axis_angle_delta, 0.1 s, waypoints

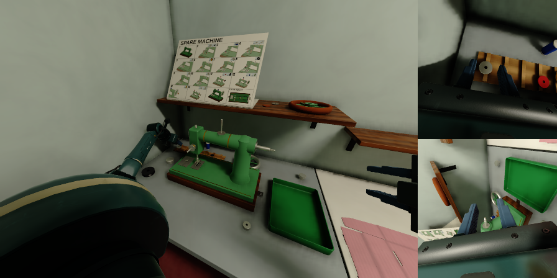R 475 -32 1065, 72 48 -50, -41 -29 -86, 37. L 492 722 853, 67 24 -71, 32 -95 -1, 42. Base. Head 44 27. Camera 95 64 1267, 64 62 -46, 70 -72 0

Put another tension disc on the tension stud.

right position: 0.1 0.0 0.1
left position: 0.1 0.0 -0.1; rotation: -0.53 0.33 0.78 0.3
base: 0.0 0.0 0.0
head: -0.8 0.2
